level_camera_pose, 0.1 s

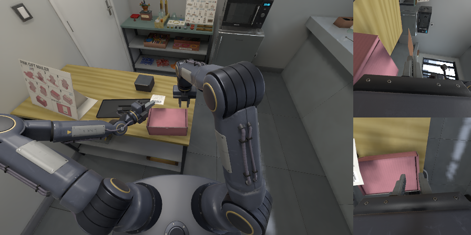R 41 541 471, 2 100 1, 100 -2 -4, 30. L -131 537 479, 59 17 79, 10 -99 13, 0. Base. Head 0 54. Camera 718, 0 81 58, 100 0 0
R510635368502600501600498496030 L467634370559517579510401513000 B500500500 E500500

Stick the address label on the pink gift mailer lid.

L474633360557517580510401514000 E500499
